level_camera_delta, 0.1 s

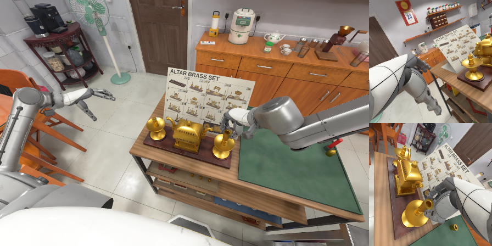R 179 479 339, 0 100 0, -47 0 88, 14, tips 16 33 134, 28 69 136, 6 58 133, -11 46 60. L -374 476 474, 44 89 12, -55 38 -75, 104, tips 9 10 133, 25 -112 135, 6 -113 135, -11 -113 131. Base. Camera 653, 0 78 63, 100 0 0

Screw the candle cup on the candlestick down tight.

R500501500500501500487i501500500r500500500 L500500500 B500500500
